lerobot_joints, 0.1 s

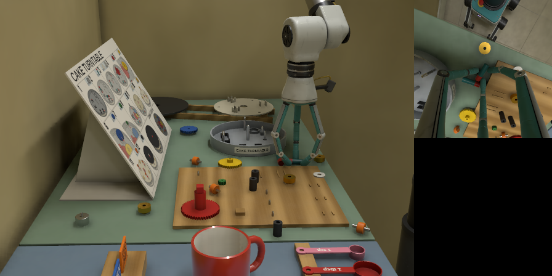R joints 108 -5 -130 115 90 -45 24, 382 128 14, -1 0 -100, 1 100 0, 24, tips 0 -19 199, 16 9 199, -15 9 200. Torso joints 410. Base. Camera 442 1190 459, 13 -93 -35, -99 -14 -1
{"j1.pos": 108.5, "j2.pos": -5.2, "j3.pos": -130.1, "j4.pos": 115.3, "j5.pos": 90.4, "j6.pos": -45.2, "j7.pos": 24.3, "grip.pos": 14, "thumb_x.pos": 0.0, "thumb_y.pos": -18.8, "thumb_z.pos": 199.3, "index_x.pos": 16.1, "index_y.pos": 9.5, "index_z.pos": 199.2, "middle_x.pos": -15.4, "middle_y.pos": 9.2, "middle_z.pos": 199.6, "t1.pos": 409.9, "forward.pos": 0.0, "left.pos": 0.0, "turn_left.pos": 0.0}

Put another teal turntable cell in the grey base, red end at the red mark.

{"j1.pos": 108.3, "j2.pos": -5.3, "j3.pos": -130.2, "j4.pos": 115.2, "j5.pos": 90.3, "j6.pos": -45.2, "j7.pos": 24.4, "grip.pos": 9, "thumb_x.pos": 0.0, "thumb_y.pos": -14.7, "thumb_z.pos": 199.3, "index_x.pos": 13.0, "index_y.pos": 8.0, "index_z.pos": 199.2, "middle_x.pos": -11.5, "middle_y.pos": 6.1, "middle_z.pos": 199.6, "t1.pos": 409.9, "forward.pos": 0.0, "left.pos": 0.1, "turn_left.pos": 0.0}
